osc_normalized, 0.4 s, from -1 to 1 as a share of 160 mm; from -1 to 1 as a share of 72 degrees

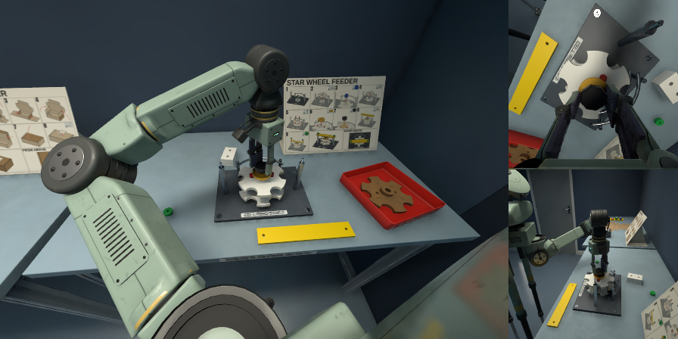R 553 -213 135, 0 0 -100, 97 25 0, 42. Base. Head -25 43. Camera 230 -35 462, 66 -31 -69, -43 -90 0

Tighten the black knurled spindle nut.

[0.000, 0.000, 0.000, 0.005, -0.003, 0.235, 0.05, 0.000, 0.000, 0.000, 0.000, 0.000]
